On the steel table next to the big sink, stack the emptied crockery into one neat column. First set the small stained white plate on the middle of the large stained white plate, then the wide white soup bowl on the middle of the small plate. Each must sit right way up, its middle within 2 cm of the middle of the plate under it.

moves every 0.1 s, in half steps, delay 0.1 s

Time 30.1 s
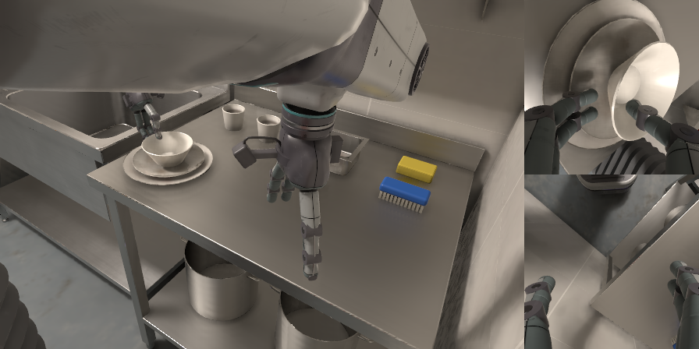C534 R516581340500600500479500598126t500425646i512574647m488574647e477494259 L431623478540581456554441440031t500525645i512476646m488477646e340548443

L492480505
L489474507
L485464509
L483456512
L485446511
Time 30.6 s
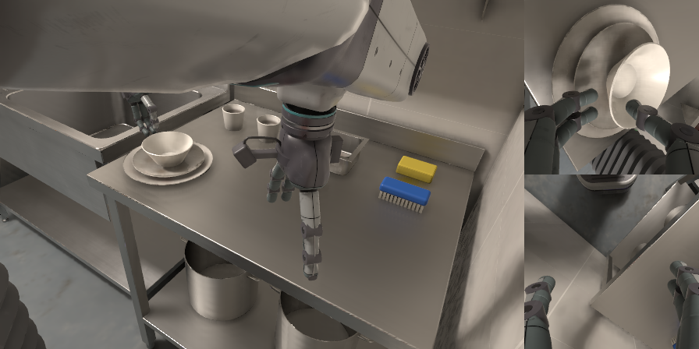C534 R516581340500600500479500598126t500425646i512574647m488574647e477494259 L428616481540581456554441440031t500525645i512476646m488477646e338545444

L487436509
L483430516498500498500
L478428520496500496500
L474430522494500495500
L476436520494502495500
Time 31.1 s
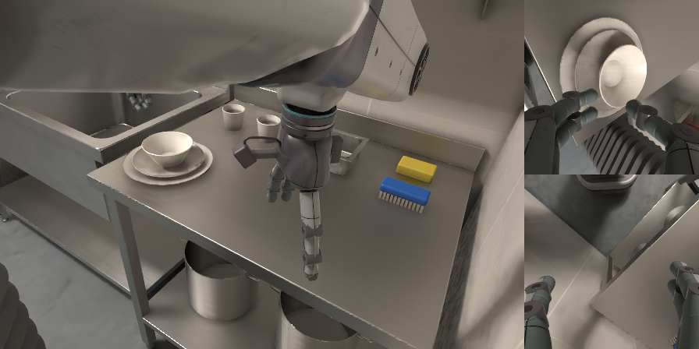C534 R516581340500600500479500598126t500425646i512574647m488574647e477494259 L423598487542579454553438442031t500525645i512476646m488477646e335540445

L483450514496502496500
L489466509498500498500
L494482503
hold
hold
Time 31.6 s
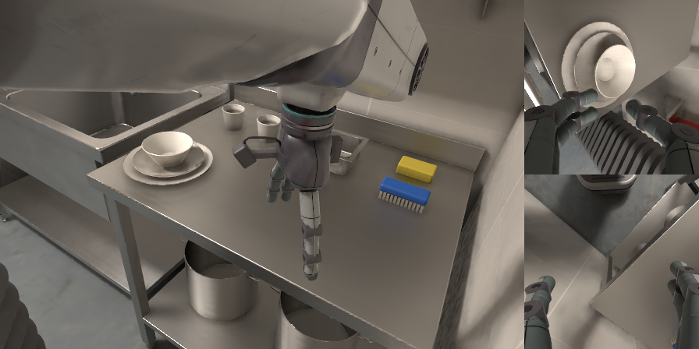C534 R516581340500600500479500598126t500425646i512574647m488574647e477494259 L421591489543577453552436443031t500525645i512476646m488477646e334538446

L498496496
hold
hold
hold
hold
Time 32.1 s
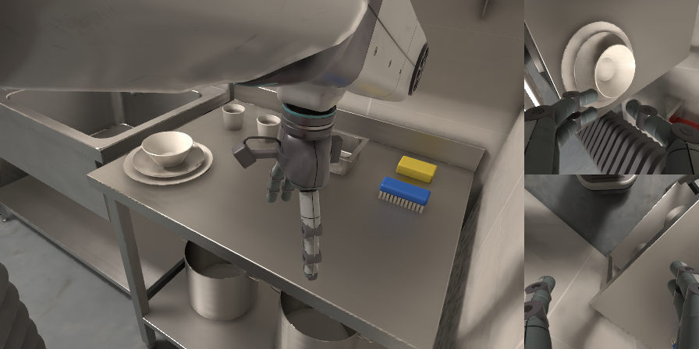C534 R516581340500600500479500598126t500425646i512574647m488574647e477494259 L421591489543577453552436443031t500525645i512476646m488477646e334538446

hold
hold
hold
hold
hold
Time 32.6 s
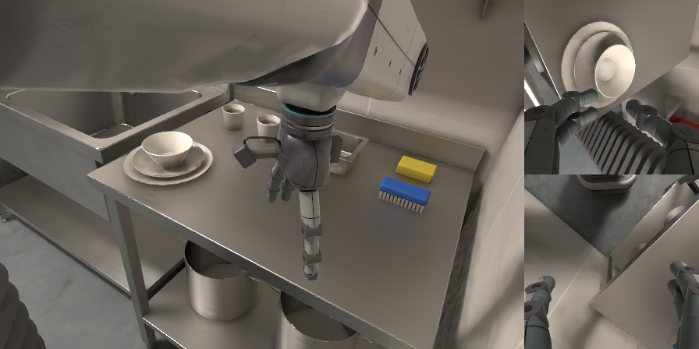C534 R516581340500600500479500598126t500425646i512574647m488574647e477494259 L421591489543577453552436443031t500525645i512476646m488477646e334538446

done
